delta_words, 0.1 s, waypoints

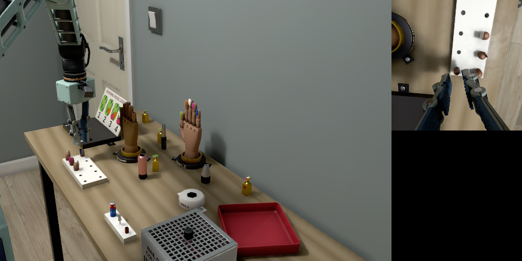R -339 493 1053, 0 100 0, -56 0 -83, 22. Base. Camera 575, 1 40 92, 100 -3 0

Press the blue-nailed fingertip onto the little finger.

R left 1 down 4 near 2 tipaway 0 B500500500
